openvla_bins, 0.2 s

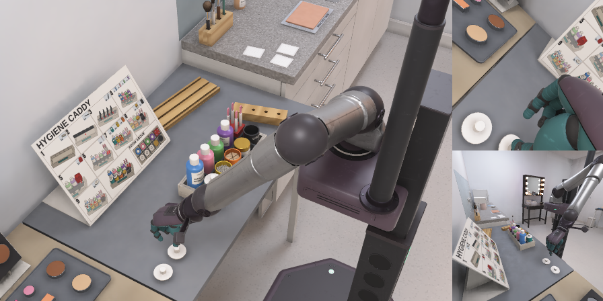R -155 238 1519, -1 70 72, -92 -29 27, 17, tips 15 24 124, 15 69 126, 6 43 74, -10 40 66, -21 39 60. Base. Camera 1357, 0 -71 -71

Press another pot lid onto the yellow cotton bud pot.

121 150 132 128 116 117 46 128 128 128 128 128 128 128 128 128 128 128 128 128 128 128 128 128 128
